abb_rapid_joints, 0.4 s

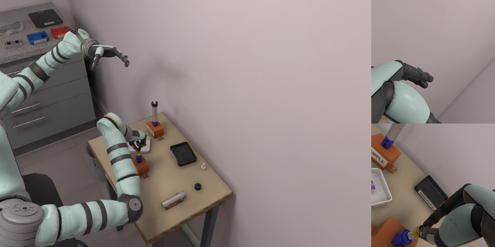R joints 70 20 -48 101 77 -136 123, 515 10 947, 0 0 -100, 100 -8 0, 0, tips 13 33 104, 14 45 105, 5 37 55. L joints 69 59 -17 108 -83 51 -119, 470 75 1315, -31 -95 -4, -95 31 -3, 81, tips 13 10 103, 18 -89 104, 3 -89 105. Torso joints 224. Base. Camera 173 -765 1905, 42 58 -70, 84 -55 5
T_ROB_R: MoveAbsJ [69.7,19.7,-48.2,101.2,77.1,-135.8,122.9], vmax, fine, tool0;
T_ROB_R: g_MoveTo 0.0;
T_ROB_R: Set_thumb [12.9,33.0,103.7];
T_ROB_R: Set_index [13.9,45.0,104.6];
T_ROB_R: Set_middle [5.1,37.4,54.6];
T_ROB_L: MoveAbsJ [69.5,59.2,-16.6,107.7,-82.5,51.2,-119.0], vmax, fine, tool0;
T_ROB_L: g_MoveTo 80.6;
T_ROB_L: Set_thumb [12.7,10.3,103.3];
T_ROB_L: Set_index [17.8,-89.0,104.3];
T_ROB_L: Set_middle [3.4,-89.5,105.3];
Set_torso [224.1];
Set_base [0.0,0.0,0.0];

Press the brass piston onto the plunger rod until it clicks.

T_ROB_R: MoveAbsJ [70.9,22.2,-45.9,104.1,81.0,-137.0,119.8], vmax, fine, tool0;
T_ROB_R: g_MoveTo 8.2;
T_ROB_R: Set_thumb [12.8,22.4,103.7];
T_ROB_R: Set_index [13.0,56.0,104.5];
T_ROB_R: Set_middle [5.2,37.5,56.4];
T_ROB_L: MoveAbsJ [69.5,59.3,-16.5,108.0,-82.7,51.1,-118.6], vmax, fine, tool0;
Set_base [0.0,-0.2,0.0];
